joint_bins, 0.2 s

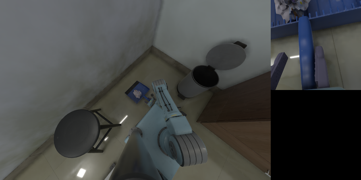R joints -50 111 -14 93 -7 -95 -156, 308 303 48, 1 79 -61, 100 0 1, 52. Torso joints 135. Camera -18 222 1096, 27 24 -93, 67 -74 0

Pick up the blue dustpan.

127 130 128 125 128 130 128 185 128
